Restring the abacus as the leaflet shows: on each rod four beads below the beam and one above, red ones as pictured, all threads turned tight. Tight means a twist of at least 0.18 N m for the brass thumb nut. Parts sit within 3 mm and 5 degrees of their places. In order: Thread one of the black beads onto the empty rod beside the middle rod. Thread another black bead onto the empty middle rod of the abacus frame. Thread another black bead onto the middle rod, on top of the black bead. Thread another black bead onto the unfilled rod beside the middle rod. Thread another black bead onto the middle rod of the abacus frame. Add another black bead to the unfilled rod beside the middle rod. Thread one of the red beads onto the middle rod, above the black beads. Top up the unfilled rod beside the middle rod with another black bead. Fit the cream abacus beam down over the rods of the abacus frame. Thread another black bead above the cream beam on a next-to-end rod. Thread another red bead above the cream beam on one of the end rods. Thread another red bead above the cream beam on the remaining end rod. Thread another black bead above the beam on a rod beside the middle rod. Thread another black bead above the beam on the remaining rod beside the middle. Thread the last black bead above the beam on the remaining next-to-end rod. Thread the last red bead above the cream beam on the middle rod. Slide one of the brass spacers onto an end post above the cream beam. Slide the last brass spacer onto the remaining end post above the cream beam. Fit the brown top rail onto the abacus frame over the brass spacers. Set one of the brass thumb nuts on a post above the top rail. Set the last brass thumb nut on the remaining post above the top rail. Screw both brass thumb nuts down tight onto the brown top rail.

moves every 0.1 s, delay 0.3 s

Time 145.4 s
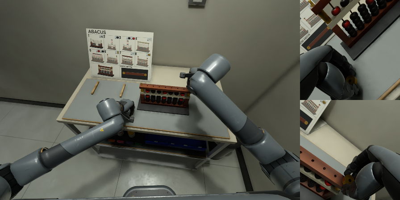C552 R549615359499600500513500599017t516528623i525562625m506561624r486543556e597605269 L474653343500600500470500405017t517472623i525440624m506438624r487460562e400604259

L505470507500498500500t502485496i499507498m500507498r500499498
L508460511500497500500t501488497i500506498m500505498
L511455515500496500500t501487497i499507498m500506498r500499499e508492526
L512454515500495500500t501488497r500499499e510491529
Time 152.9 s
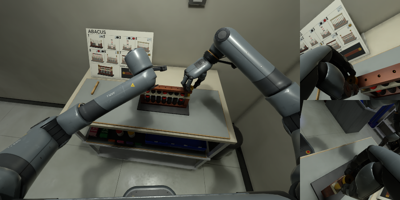C552 R550615357500600499404500473018t517529623i525563625m506564625r487540563e606577288 L492614366500600500509500400017t516472623i525438625m506438624r487460563e424596291

R499500501500541501500i499493498r500501497e513504475 L499500500499541500500
R499500501501542501500 L499500501500542499500
R499499501500542500500r500501498 L499500501500542499500t502484496r500499498
R499500501500542500500 L499499501499542500500
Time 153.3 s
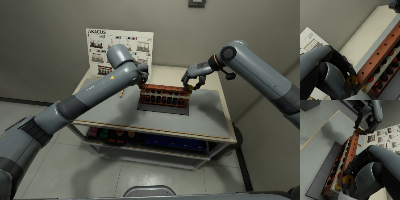C552 R549615357500600499406501534017t517530623i525563624m506564624r487540560e614578275 L492614366499600500449500414017t516472623i525438625m506438624r487459559e413591289

R499500501500542500500 L499500501499542500500
R499500501500541500500r500501499 L499500501499542500500
R499500502501542500500 L499499501499543500500
R500500502501542500500 L500499501500542501500
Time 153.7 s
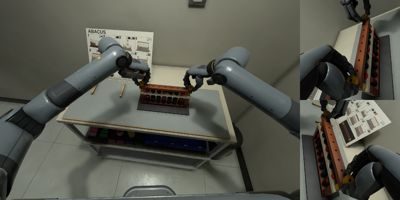C552 R549614358500600499445501583017t517530623i525562624m506564624r487541557e617581268 L491614366500600500408500460017t517472623i525438625m506438624r487458557e410584293

R500500502500542500500 L500500501500542501500
R500500502500542500500e475512524 L500499501499542501500
R501500502500540500500 L500499501499540501500
R501499501500531500500 L500499501500531501500
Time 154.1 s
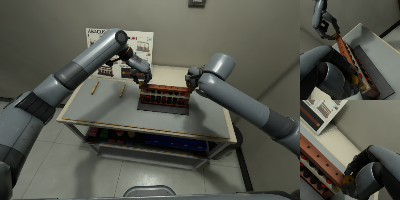C552 R549614358500600500504500600017t517530623i525562624m506564624r486542556e611588271 L491614366500600501402500522017t517472624i525437625m506439624r487458556e420577302

R500499501499519499500 L500499500500519501500
R500499501499509499500 L500499500500509501500i499512496r500499500
Rt503514496i500496499m500493497
Rt503516496i500495499m500492497
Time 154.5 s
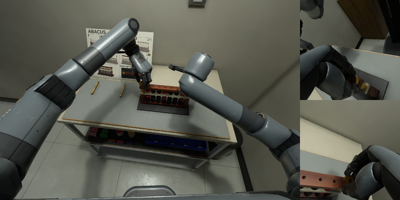C552 R549615358499600501557500582017t516529623i525562624m506563624r486542556e600594280 L491614366501600500429500570017t517471624i525437625m506439624r487458556e435569309

hold
Rt502512497i500496499m500494498 Lt500488497i499509497m500504498
R500500500500498500500t501504499i500499499m500498499 L500499501500499500500t500496499i500503499m500501499
R500499500500496500500t500499500i500501500m500501500 L500498501500497500500t500501500i500499500m500499500
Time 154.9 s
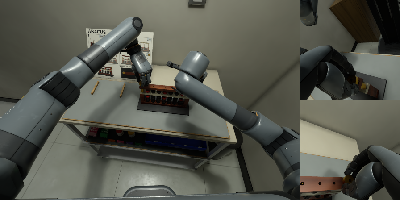C552 R549615358500600500563500578017t517529623i525562624m506563624r486542556e598595282 L491614366500600500435500576017t517471624i525437625m506439624r486457556e438568309

R500498500500491500500t500499500i500501500m500501500 L500497500500491500500t500501500i500499500m500499500
R500497500500483500500t500498500i500502500m500502500 L500497500500483500500t500502500i500499500m500499500
R500498499499470500500t500498500i500503500m500503500e525487484 L499498499500471500500t500502500i500498500m500498500
R500499499499458499500t500497500i500504500m500504500 L500499499500461500500t500505500i501494500m500494500r500501502
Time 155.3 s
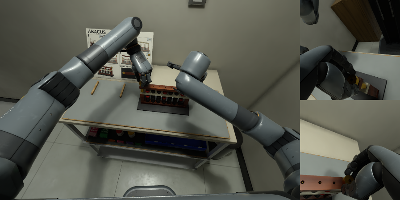C552 R549614358500600500559500580020t517528624i525563624m506565625r486542556e599594281 L491614366500600500432500573020t517473624i525435626m506437625r486457556e437568309

R500500498500453500500t500497499 L500500499500456499500t500503500i501494499r500501505
R500500498500452501500t500498500i500502500r500499502 L500500499500454499500t500501500i500497499r500501505
R501500498500453500500i500502500m500501500r500499505 L500500499500454499500r500501505
R501500499500453500500t500501500r500499505 L500501500501455499500i500501500r500501505
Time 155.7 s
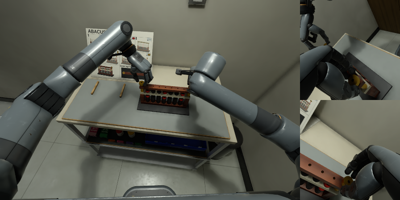C552 R549614358501600499514501599026t517525624i525567624m506568625r486542556e608589275 L491613366499600500406499534027t517476624i525431626m506433625r487458557e426574305

R501500499500453501500t500501500r500499506 L500501500501455500500r500501504
R502499500500453501500r500499505 L500501499500455500500r500501503
R502500500500453501500r500499504 L501501499500456499500
R501500500499453500500 L501501500501455499500
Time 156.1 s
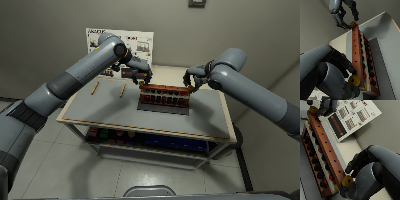C552 R549614358501600500446501584029t517523624i526569624m506569625r487541561e617580269 L491613366500600500406500467029t517476624i526430625m506431625r487459564e412582295

R501499500499453500500r500500501 L501501500501455500500
R501499500499452500500r500500501 L501501500500454500500
R500500500499451500500 L501501500500454500500
R500501500499451500500 L501501500500455501500
